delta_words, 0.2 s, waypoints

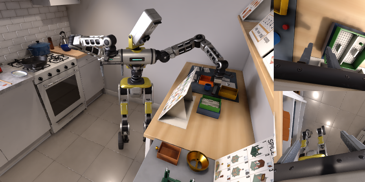R -152 448 913, 0 100 0, -100 0 -7, 110. L 587 635 1017, 0 100 -1, -40 -1 -92, 36. Base. Camera 1632, 0 53 85, 100 0 0

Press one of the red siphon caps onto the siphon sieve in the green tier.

R right 1 tipaway 0 L right 62 down 51 away 112 tipaway 1 ccw 4 B500500500
